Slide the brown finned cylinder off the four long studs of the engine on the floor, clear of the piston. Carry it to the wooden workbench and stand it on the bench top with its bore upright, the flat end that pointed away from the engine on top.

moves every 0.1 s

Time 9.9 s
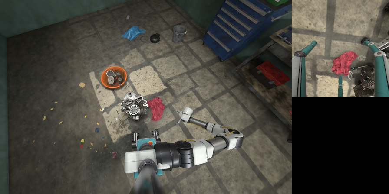C568 R604805304500600500401500490175t500404700i583548700m417548700e644672247 E494569

R499499499
B503495502
B509484506
B517470511
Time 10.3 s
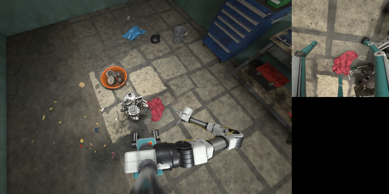C568 R606805305500600500401500490175t500404700i583548700m417548700e647672248 E494569

B523459514
R503501500 B525456515
B522463513
B514476509
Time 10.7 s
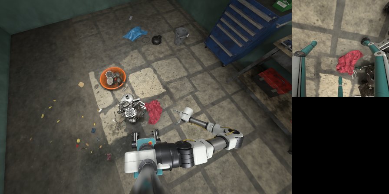C568 R603806303499600499401499490175t500404700i583548700m417548700e641672245 E494569

R496495499
hold
hold
hold
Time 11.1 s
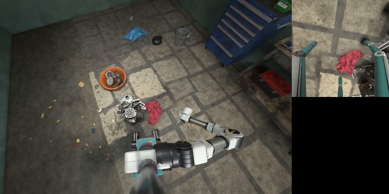C568 R603804304500600500401500490175t500404700i583548700m417548700e644672247 E494569

hold
hold
hold
hold
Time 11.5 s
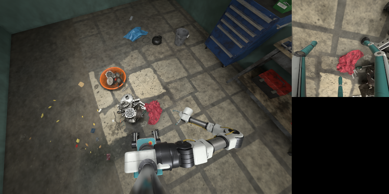C568 R604805304500600500401500490175t500404700i583548700m417548700e644672247 E494569

hold
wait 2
R497500499500502501500
R493502499499507502500
R487505499498513504500
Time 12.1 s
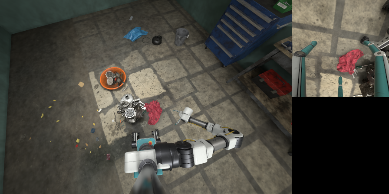C568 R602806304498600499400498494175t500404700i583548700m417548700e644673247 E494569

R480509499496521506500
R473512498494528509500
R465515498492536511500
R457516499490543513500
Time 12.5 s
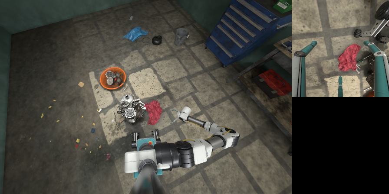C568 R593810303488599495404489526175t500404700i583548700m417548700e642677249 E494569

R449517500486549514500
R442516501483554515500
R435514502478558517500
R430511503474561518500
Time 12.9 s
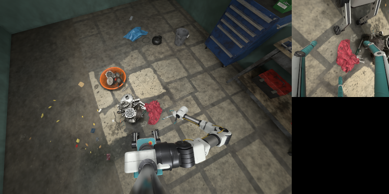C568 R573815303466593489439486578175t500404700i583548700m417548700e638687251 E494569

R426507505470563518500
R424503508466563519500
R423498511462562519500
R424494513459560520500
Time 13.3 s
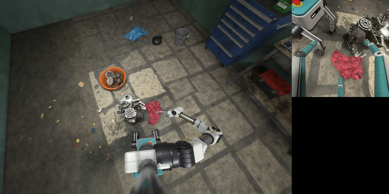C568 R547816306440579490505516599175t500404700i583548700m417548700e631699253 E494569

R426490515456557520500
R431487517455553521500
R437485518456548521500
R443484518457543520500
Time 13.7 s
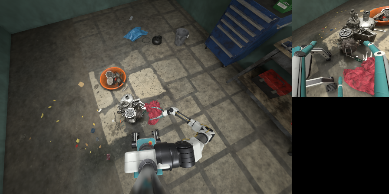C568 R524810312419559497545565562175t500404700i583548700m417548700e624709253 E494569

R450483518460537519500e477526497
R458484517464531518500
R466485516469526516500
R474487514474520513500
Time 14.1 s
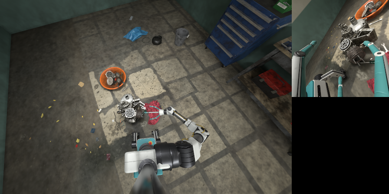C568 R510805318410543507543589514175t500404700i583548700m417548700e617717253 E494569

R481490510480515510500
R487493506487509507500
hold
R497498500498502501500
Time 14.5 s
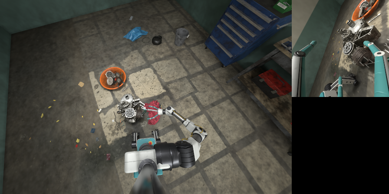C568 R506802321408537510537593496175t500404700i583548700m417548700e614719253 E494569

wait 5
R500498499
hold
hold
hold
hold
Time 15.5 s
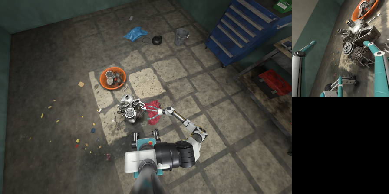C568 R506802320408538511537593496175t500404700i583548700m417548700e615719253 E494569

R499502499e497507496
R499508498e496514493
R499516497499500500500e496523492
R499523497e497529493
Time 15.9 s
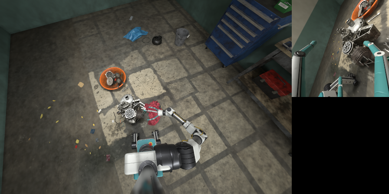C568 R506803317408538510537593495175t500404700i583548700m417548700e614719248 E494569

R500529498e496534493
R500533498e495536494
R500531499500500500500e496535496
R500531498e497534497
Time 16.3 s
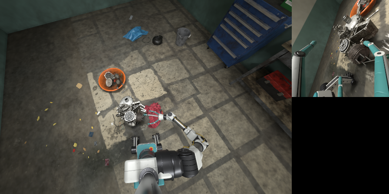C568 R508803303408538510537593495175t500404700i583548700m417548700e615720233 E494569

R499527498e500531498
R499527498e500530499
R499525499e501529500
R500526500e500529500
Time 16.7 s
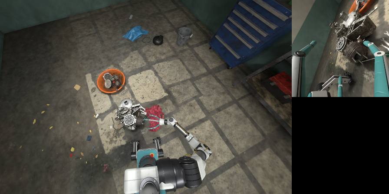C568 R509801289408538510537593494175t500404700i583548700m417548700e616718218 E494569

R500525499e501529500
R500526500e500529500
R500526499e500529500
R499526500e499529500
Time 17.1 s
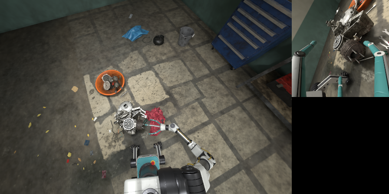C568 R511798274408538510537593494175t500404700i583548700m417548700e618715203 E494569

R499525500e499529500
R499524500e500528500
R499524500e500528500
R500524501e499528500
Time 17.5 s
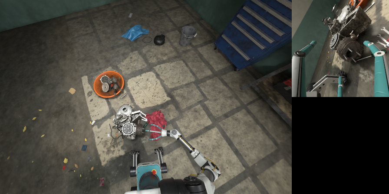C568 R512793259408538510537593494175t500404700i583548700m417548700e620711188 E494569

R500524501e498529499
R499522501e498528499
R499519502501500500500e500526499
R499513502e500521499
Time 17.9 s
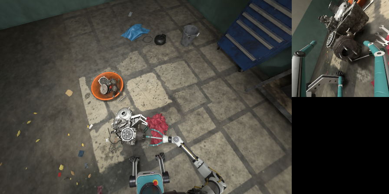C568 R514787244408538510537593495175t500404700i583548700m417548700e622706172 E494569

R500506503e499514498
R500501502501500500500e498508498
Re497504499
hold
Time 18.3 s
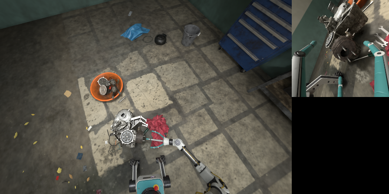C568 R514783240408538510537593496175t500404700i583548700m417548700e622705167 E494569

hold
R496505499500500502500
R493513500501500505500
R487526502501500509500
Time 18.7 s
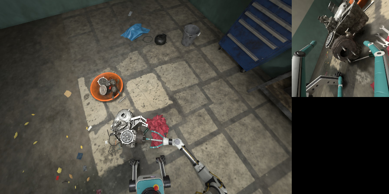C568 R513786241407535510535594496175t500404700i583548700m417548700e620707167 E494569

R481537505502501513500t500501500i499499500m501499500
R475545506502501516500i499500500m501500500
R471546506502500518500
R467539505502500516500t500501500
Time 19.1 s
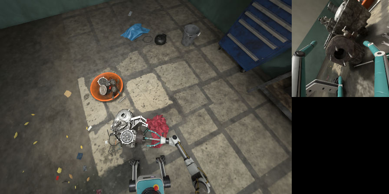C568 R507797243403520511520598498175t500405700i582548700m418548700e602719171 E494569

R464529504501500512500
R464518503501500507500t500505501i494496502m506496502
R465510503t500502500i499499500m501499500
R467504503t500503501i496497501m504497501
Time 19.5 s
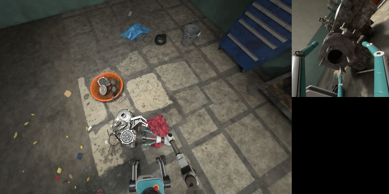C568 R494804244401508512508600499170t500408700i579546700m421546700e584725180 E494569

R468501503t500507502i491495503m509495503
R469500503t500500499i501500500m499500500
R470499504t500503500i497498501m503498501
R476499503t500495498i505503497m495503497
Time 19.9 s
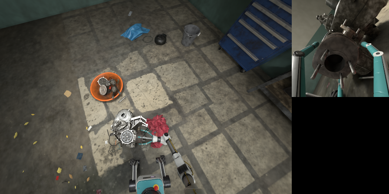C568 R484804245401508511508600499162t500412700i576543702m424543702e579727182 E494569

R483499502t500497499i503502498m497502498
R491499500
hold
hold
